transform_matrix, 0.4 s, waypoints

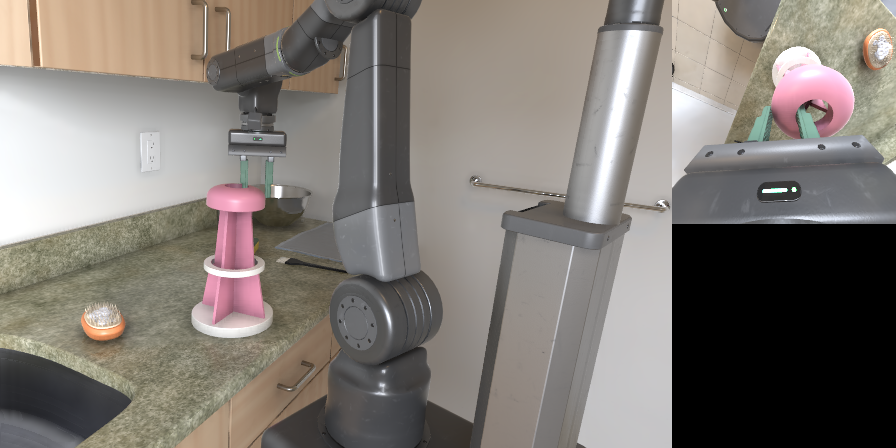R 472 -110 281, -1 -1 -100, 62 78 -2, 34. Base. Camera -293 540 479, 62 -74 -25, -75 -66 8
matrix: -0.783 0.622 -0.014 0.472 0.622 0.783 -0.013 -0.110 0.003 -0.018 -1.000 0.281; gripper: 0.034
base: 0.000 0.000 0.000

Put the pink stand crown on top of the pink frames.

matrix: -0.786 0.618 -0.021 0.473 0.618 0.786 -0.022 -0.110 0.002 -0.030 -1.000 0.261; gripper: 0.024
